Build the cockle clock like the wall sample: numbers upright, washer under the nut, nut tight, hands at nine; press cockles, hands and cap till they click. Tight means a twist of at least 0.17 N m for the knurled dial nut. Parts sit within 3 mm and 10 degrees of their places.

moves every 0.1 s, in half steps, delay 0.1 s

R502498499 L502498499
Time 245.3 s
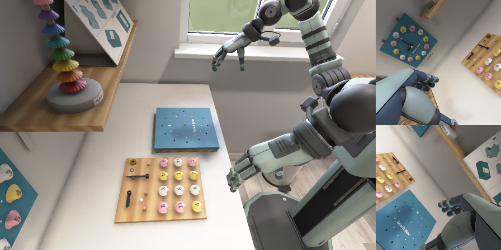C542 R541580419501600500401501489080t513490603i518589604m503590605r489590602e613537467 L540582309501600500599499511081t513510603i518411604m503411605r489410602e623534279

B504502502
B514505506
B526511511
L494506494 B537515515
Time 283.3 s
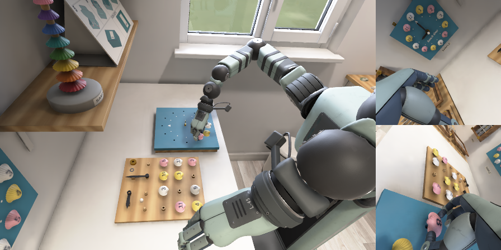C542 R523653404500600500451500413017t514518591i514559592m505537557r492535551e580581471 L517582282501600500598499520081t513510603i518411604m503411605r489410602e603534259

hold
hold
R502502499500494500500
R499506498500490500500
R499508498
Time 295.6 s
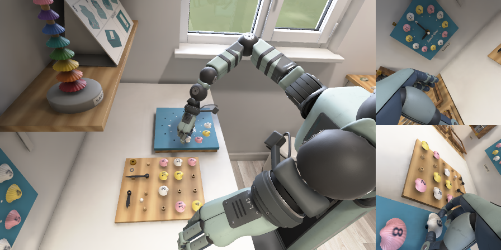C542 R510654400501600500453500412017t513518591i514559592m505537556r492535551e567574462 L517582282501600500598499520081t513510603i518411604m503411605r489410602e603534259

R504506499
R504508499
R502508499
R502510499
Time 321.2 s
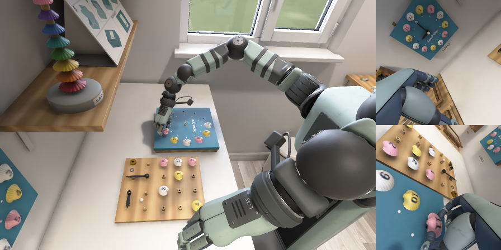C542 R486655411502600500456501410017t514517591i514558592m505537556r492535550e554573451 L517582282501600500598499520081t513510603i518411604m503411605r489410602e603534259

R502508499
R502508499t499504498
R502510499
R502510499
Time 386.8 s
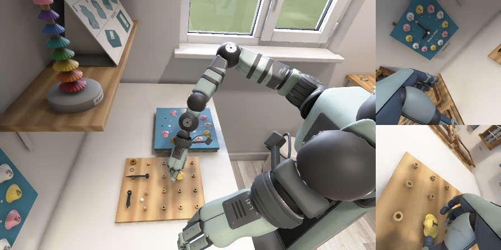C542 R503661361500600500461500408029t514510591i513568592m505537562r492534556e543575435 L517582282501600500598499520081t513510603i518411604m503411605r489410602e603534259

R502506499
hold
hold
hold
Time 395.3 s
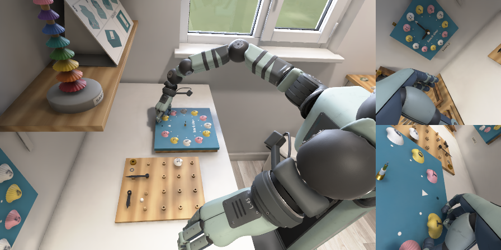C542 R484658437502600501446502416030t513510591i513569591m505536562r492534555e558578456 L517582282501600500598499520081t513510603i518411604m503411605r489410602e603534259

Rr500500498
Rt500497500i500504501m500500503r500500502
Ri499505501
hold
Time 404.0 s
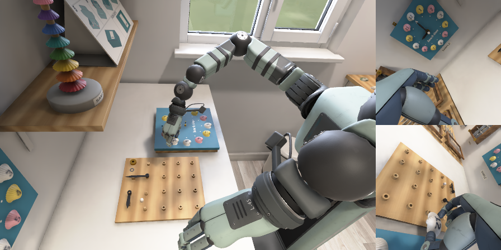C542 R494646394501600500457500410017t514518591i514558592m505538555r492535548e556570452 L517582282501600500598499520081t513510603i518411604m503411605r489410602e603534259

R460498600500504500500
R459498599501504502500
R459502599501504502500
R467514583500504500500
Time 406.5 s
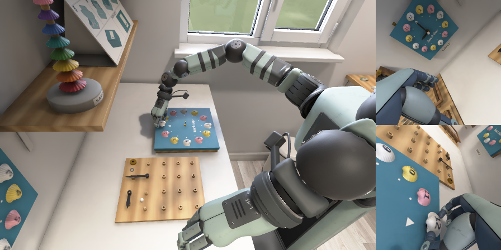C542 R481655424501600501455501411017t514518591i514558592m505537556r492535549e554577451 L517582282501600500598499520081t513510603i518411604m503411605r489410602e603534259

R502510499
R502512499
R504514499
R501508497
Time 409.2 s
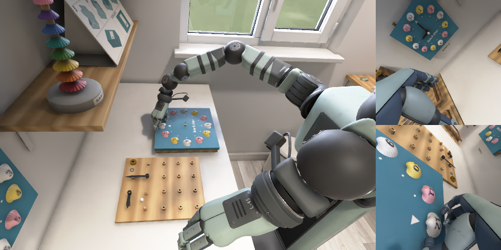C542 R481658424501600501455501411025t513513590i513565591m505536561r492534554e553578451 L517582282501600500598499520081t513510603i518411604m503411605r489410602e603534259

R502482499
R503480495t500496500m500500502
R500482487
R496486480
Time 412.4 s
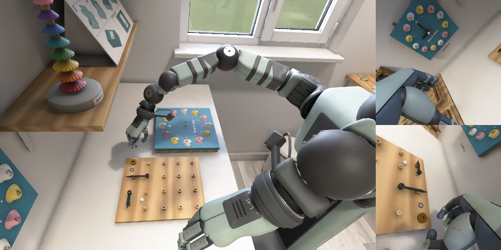C542 R462646378501600500433501426013t514521590i514557591m505537562r492533556e539575423 L518582282501600500598499520081t513510603i518411604m503411605r489410602e603534259

R472536425500520500500r500501500
R484548457501520502500
R496546487499520503500
R503532501499518503500
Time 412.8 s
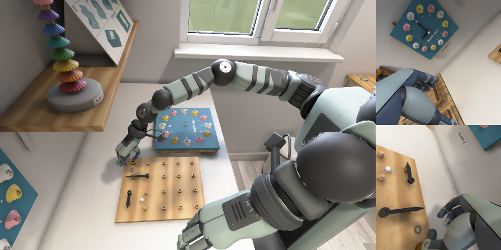C542 R458655367501600500423501436014t514521590i514558591m505537563r492534556e536581411 L517582281501600500598499520081t513510603i518411604m503411605r489410602e603534259

R503516503499514503500
hold
R503500501500502500500
hold
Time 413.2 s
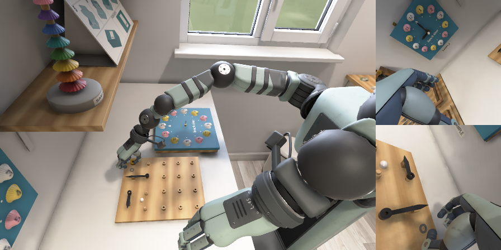C542 R458657367500600500419500441014t514521590i514558591m505537563r492534556e536582412 L517582281501600500598499520081t513510603i518411604m503411605r489410602e603534259

hold
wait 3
R503500501
hold
hold
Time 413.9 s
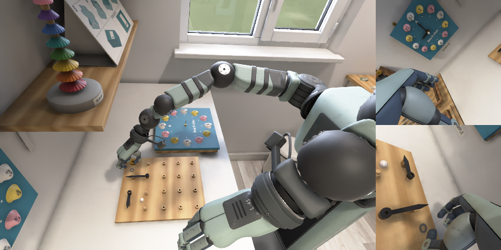C542 R458658367500600500419500441014t514521590i514558591m505537563r492534556e536583412 L517582281501600500598499520081t513510603i518411604m503411605r489410602e603534259

hold
R505512503e498522494
R505526503
R503530503500500500500
R503522501
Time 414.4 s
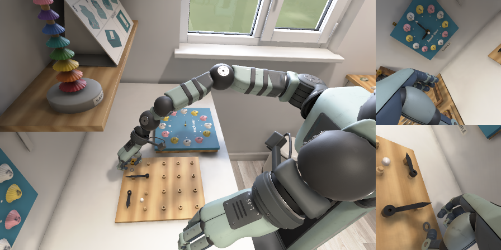C542 R458661368500600500419500441014t514521590i514558591m505537563r492534556e536586412 L517582281501600500598499520081t513510603i518411604m503411605r489410602e603534259

R504518501
R504512501
hold
hold
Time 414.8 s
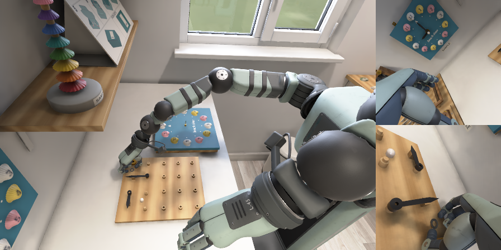C542 R458665368500600500419500441014t514521590i514558591m505537563r492534556e536588412 L517582281501600500598499520081t513510603i518411604m503411605r489410602e603534259

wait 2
Rt500501500i500499501
Rt500505500i500496501
R503502501
R503502501i500495500
Ri501495500
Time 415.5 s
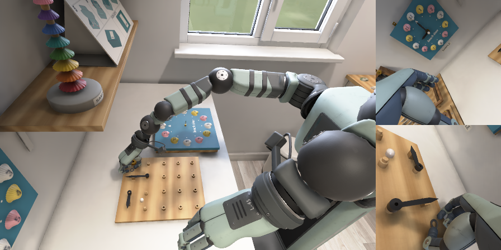C542 R458665368500600500419500441007t514525590i515554591m505537563r492534556e536588412 L517582281501600500598499520081t513510603i518411604m503411605r489410602e603534259

Rt500501500i500495500
Rt500502500i500496500
Rt500502500i500496500
Rt500499500i500500501
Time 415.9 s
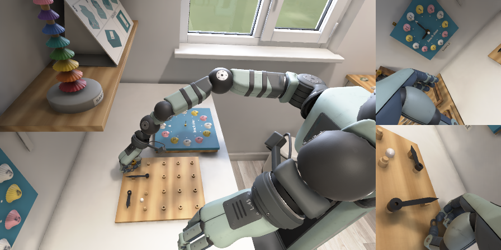C542 R458665368500600500419500441004t514527590i515550591m505537563r492534556e536588412 L517582281501600500598499520081t513510603i518411604m503411605r489410602e603534259

Rt500501499i500498499m500500499r500500499
Rt501502498i501497498m500500497r500500497
Rt501504499i501496499
Rm500500497
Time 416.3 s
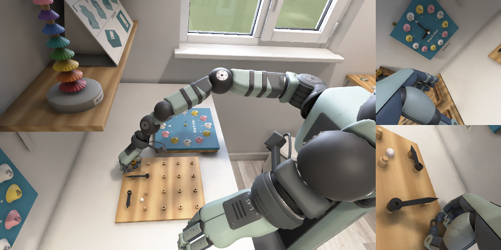C542 R458665368500600500419500441004t514526590i516549591m505537560r492534553e536588412 L517582281501600500598499520081t513510603i518411604m503411605r489410602e603534259

Rm500500497r500500498
Rr500500498
Rm500500497r500500498
hold
Rt500504498m500500497r500500498
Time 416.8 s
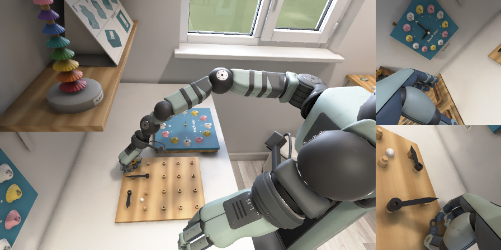C542 R458665368500600500419500441004t515526590i516549591m505537556r492534551e536588412 L517582281501600500598499520081t513510603i518411604m503411605r489410602e603534259

R504500501
R504498501
R503492501i500496498m500501499r500501499
R503486501
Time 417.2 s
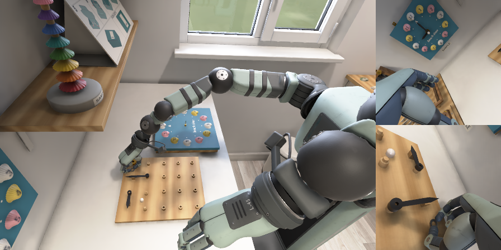C542 R458664368500600500419500441004t514526590i516549592m505537554r492534549e536588412 L517582281501600500598499520081t513510603i518411604m503411605r489410602e603534259

R503474501
R503462501
R505442503t501503499
R511428509t500502499i500498499m500500502
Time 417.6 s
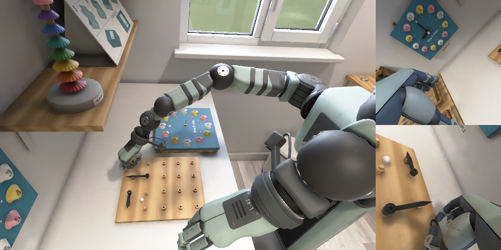C542 R458657368500600500419500441004t514526590i515549592m505538554r492535549e536583413 L517582281501600500598499520081t513510603i518411604m503411605r489410602e603534259

R529432533r500500501
R550450560t500502499m500499502
R567472580m500499502r500500502
R573488586e542486602
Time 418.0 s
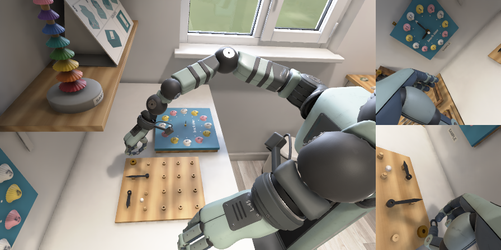C542 R467646379500600500419500441004t514526590i515549592m505537556r492535550e542573430 L517582281501600500598499520081t513510603i518411604m503411605r489410602e603534259

R573498586t500503499i500497499e549496598
R570500585502498499500e556502592
R572498584
R572498584
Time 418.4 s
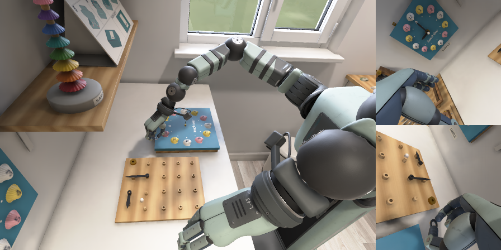C542 R483646397500600500419500441004t514526590i515549592m505536557r492535551e554573451 L517582282501600500598499520081t513510603i518411604m503411605r489410602e603534259

R572498584
R573500586
R572498584
R570500583
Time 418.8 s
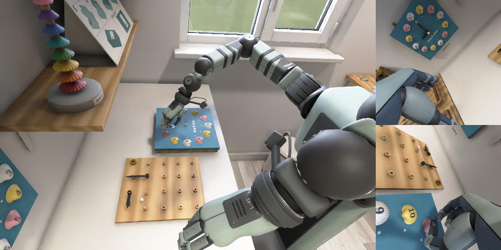C542 R498646415500600500420500441004t514526590i515549592m505536557r492535551e572578467 L517582282501600500598499520081t513510603i518411604m503411605r489410602e603534259

R559502570
R546506553
R528508531
R514510512
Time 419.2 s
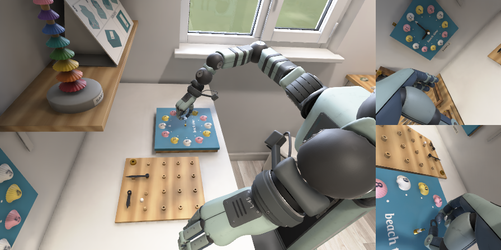C542 R508647426500600500420500441004t514526590i515549592m505536557r492535551e585586474 L517582282501600500598499520081t513510603i518411604m503411605r489410602e603534259

R504506501
R502502499
hold
hold
hold
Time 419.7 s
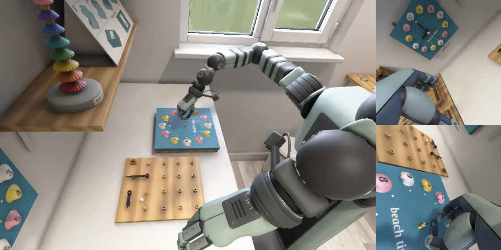C542 R508648427501600500420501441004t514526590i515549592m505536557r492535551e585587474 L517582282501600500598499520081t513510603i518411604m503411605r489410602e603534259

hold
hold
R501498496
hold
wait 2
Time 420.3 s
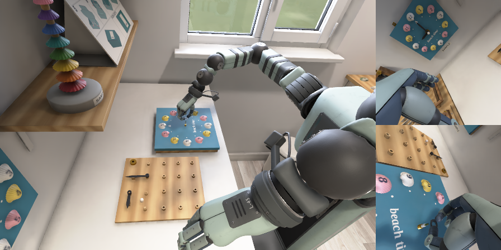C542 R508648427501600500420501441004t514526590i515549592m505536557r492535551e585587474 L517582282501600500598499520081t513510603i518411604m503411605r489410602e603534259

R503498497499500503500
R503500495496500501500
R500504494496500501500
R501508496
R501510497
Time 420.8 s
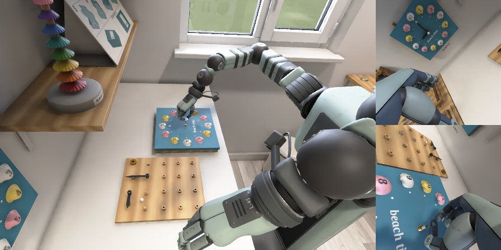C542 R508649426500600498420499441004t514526590i515549592m505536557r492535551e585587474 L517582282501600500598499520081t513510603i518411604m503411605r489410602e603534259

R504510499
R502508499
R502508499
R502510499
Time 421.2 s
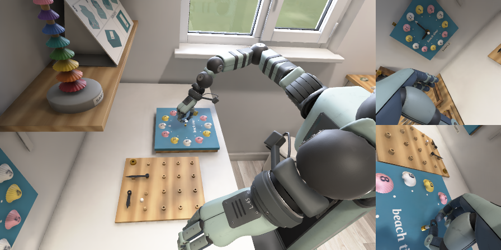C542 R508651426500600498420499441004t514526590i515549592m505536557r492535551e585587474 L517582282501600500598499520081t513510603i518411604m503411605r489410602e603534259

R502510499
R502510499
R503510497
R503510497
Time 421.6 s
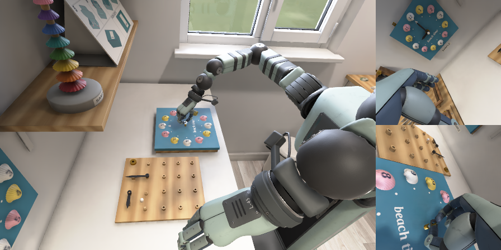C542 R508654426500600498420499441004t514526590i515549592m505536557r492535551e585588474 L517582282501600500598499520081t513510603i518411604m503411605r489410602e603534259

R501508497
R502508499
R502508499
R502498499
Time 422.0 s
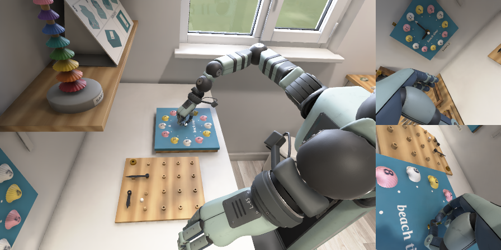C542 R508656426500600498420498441004t514526590i515549592m505536557r492535551e584588474 L517582282501600500598499520081t513510603i518411604m503411605r489410602e603534259

hold
hold
hold
hold
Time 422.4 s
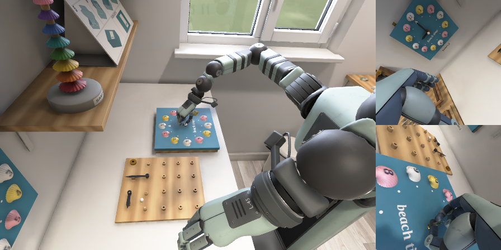C542 R508656426500600498420499441004t514526590i515549592m505536557r492535551e584587474 L517582282501600500598499520081t513510603i518411604m503411605r489410602e603534259

hold
hold
hold
R504496499
R504494501496500499500
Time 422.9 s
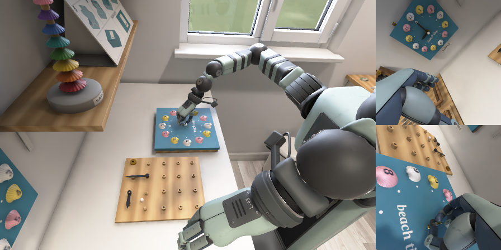C542 R508656426500600498420499441004t514526590i515549592m505536557r492535551e584588474 L517582282501600500598499520081t513510603i518411604m503411605r489410602e603534259

R503496501487500498500
R503500501487500498500
R503504501
R502508499
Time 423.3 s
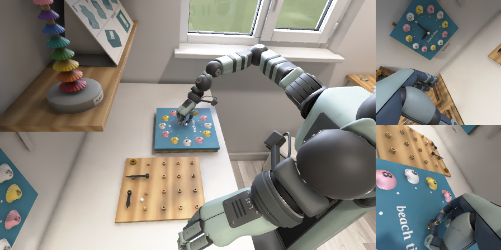C542 R508656426501600491420495441004t514526590i515549592m505536557r492535551e586589474 L517582282501600500598499520081t513510603i518411604m503411605r489410602e603534259

R502510499
R502496499i501496498
hold
Rm500500499r500500499
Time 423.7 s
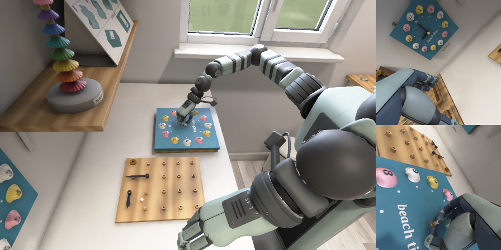C542 R508656426501600491420496441004t514526591i515549592m505536557r492535551e585589474 L517582282501600500598499520081t513510603i518411604m503411605r489410602e603534259

R504498499
hold
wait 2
R502496499
R502494499
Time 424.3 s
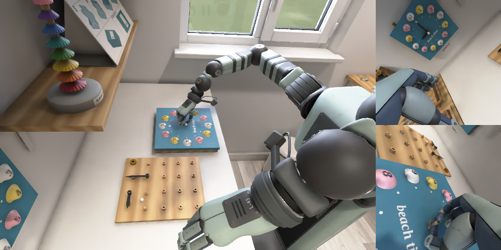C542 R508656426501600491420496441004t514526591i516549592m505536556r492535550e585589474 L517582282501600500598499520081t513510603i518411604m503411605r489410602e603534259

R502494499495500497500
R502498499490500495500
R502504499
R501506497497500499500
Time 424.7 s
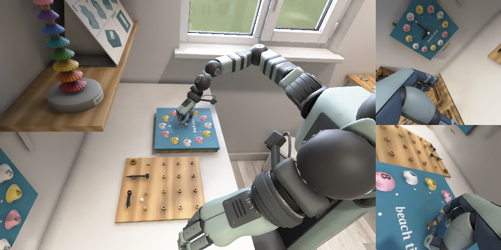C542 R508656426503599487419495441004t514526591i516549592m505536556r492535550e585588474 L517582282501600500598499520081t513510603i518411604m503411605r489410602e603534259

R501504497
R501502497
R502504499
R502506499
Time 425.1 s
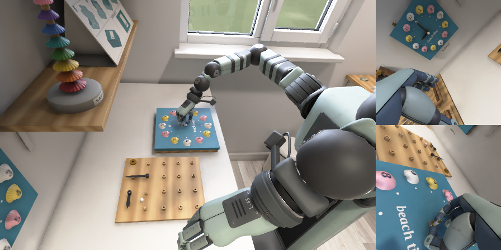C542 R508657426504599486419495441004t514526591i516549592m505536556r492535550e585588474 L517582282501600500598499520081t513510603i518411604m503411605r489410602e603534259

R502506499
R504504499
hold
hold
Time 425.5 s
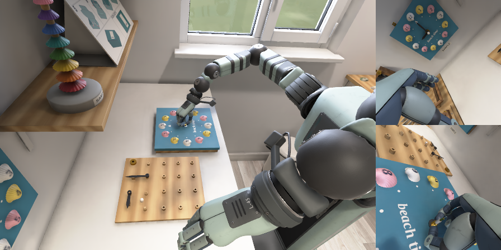C542 R508658426504599486419495441004t514526591i516549592m505536556r492535550e585588474 L517582282501600500598499520081t513510603i518411604m503411605r489410602e603534259

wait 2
Rt501503499
R501498497t500502499i500498499
Rt500499500i500501500
R502496499
Rt500499500
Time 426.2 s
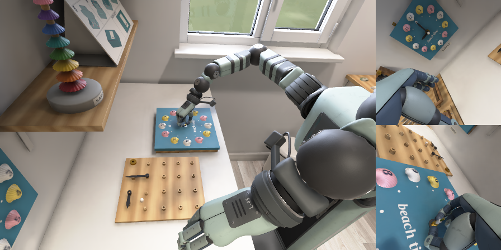C542 R508658426504599486419495441005t514526590i516549591m505536556r492535550e584588474 L517582282501600500598499520081t513510603i518411604m503411605r489410602e603534259

R502492499t500498500i499504500m500500501r500500501
R501490497t500495500i499507500m500500504r500499503
R503482497t500494500i499508500m500500505r500499504
R504478499t500496500i499506500m500500504r500499504
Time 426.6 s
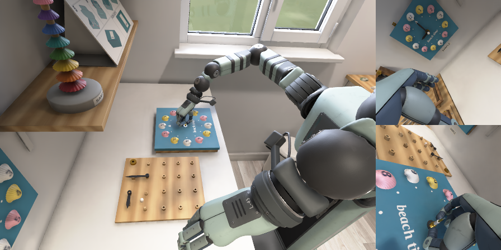C542 R508656426504599486419495441012t514521590i515556591m505536559r492534552e585588474 L517582282501600500598499520081t513510603i518411604m503411605r489410602e603534259

R502482499t500499500m500500503
R502492499
Rr500500501
hold
R502496499t500498500i500502500
R501478497t500496500i500504500
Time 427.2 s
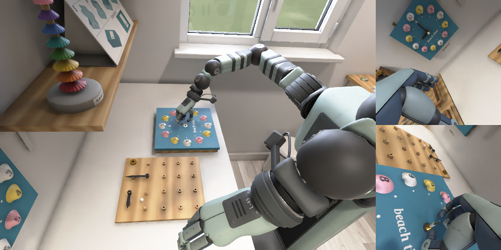C542 R508654426504599486419495441015t514520590i514559592m505536562r492534555e585588474 L517582282501600500598499520081t513510603i518411604m503411605r489410602e603534259

R495458491
R476454470500498500500
R452464446503496501500
R434480428504494501500
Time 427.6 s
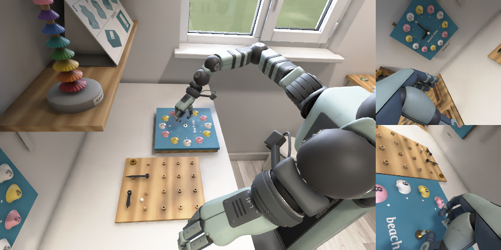C542 R502646420503599487420495440020t514517590i514563592m505536562r492534555e579582471 L518582282501600500598499520081t513510603i518411604m503411605r489410602e603534259

R424492419504492501500
R424498417505490503500
R424498417505490503500
R424498417503490503500
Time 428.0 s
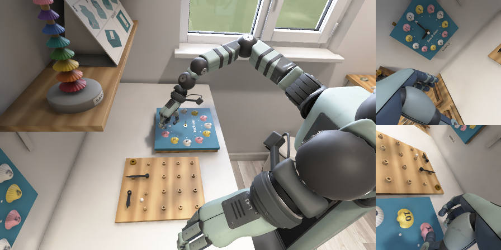C542 R487646406504599491424497435020t514517590i514563592m505536562r492534555e559573456 L517582282501600500598499520081t513510603i518411604m503411605r489410602e603534259

R424496417503490503500
R424498419505492503500e429510401
R424500419506492505500
R428512422505492503500
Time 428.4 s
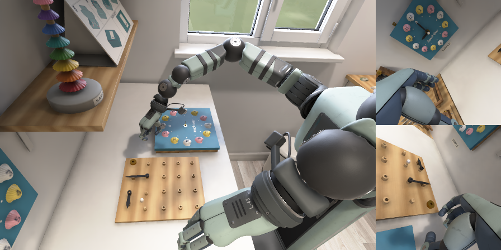C542 R470646389503600494428498430020t514517590i514563592m505536562r492534555e544574435 L517582282501600500598499520081t513510603i518411604m503411605r489410602e603534259

R433522427503492503500
R455540451503492503500
R481550479506490505500
R495540497506490505500
